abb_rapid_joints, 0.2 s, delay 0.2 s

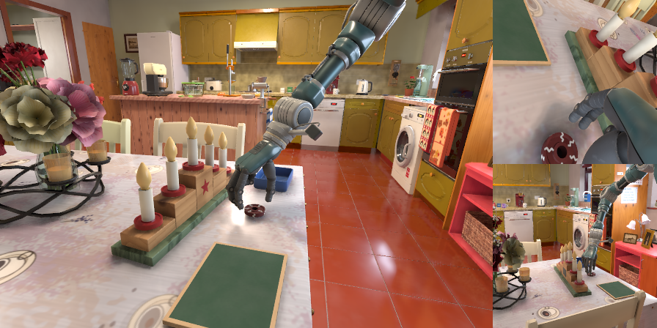R joints 7 60 -61 89 39 -9 10, 361 -266 37, 1 1 -100, 83 56 1, 62, tips 15 8 125, 24 85 125, 6 85 125, -10 40 66, -22 39 59. Torso joints 915. Base. Camera 314 284 297, 12 -95 -30, -99 -13 2
MoveAbsJ [7.4,60.4,-60.8,89.3,39.0,-8.6,10.4], vmax, fine, tool0;
g_MoveTo 62.0;
Set_thumb [14.8,8.2,124.7];
Set_index [23.9,85.3,125.3];
Set_middle [5.9,85.1,125.0];
Set_ring [-9.7,40.2,65.9];
Set_little [-21.7,39.2,59.4];
Set_torso [915.2];
Set_base [0.0,0.0,0.0];

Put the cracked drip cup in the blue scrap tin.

MoveAbsJ [7.9,59.6,-61.7,87.9,39.3,-7.9,10.0], vmax, fine, tool0;
g_MoveTo 55.9;
Set_thumb [14.8,12.2,124.7];
Set_index [23.9,80.3,125.3];
Set_middle [5.9,80.1,125.0];
Set_ring [-10.4,40.2,65.7];
Set_little [-21.5,39.3,59.4];
Set_base [0.1,0.0,0.0];
